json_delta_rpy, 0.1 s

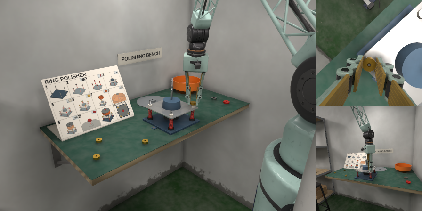R 711 -360 127, 0 0 -100, 78 63 0, 27. Base. Camera -85 608 625, 68 -62 -39, -67 -74 1

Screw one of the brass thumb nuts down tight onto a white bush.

{"arm": {"rotation": {"roll": 0.0, "pitch": 0.0, "yaw": -3.5}, "grip": 0.09}}
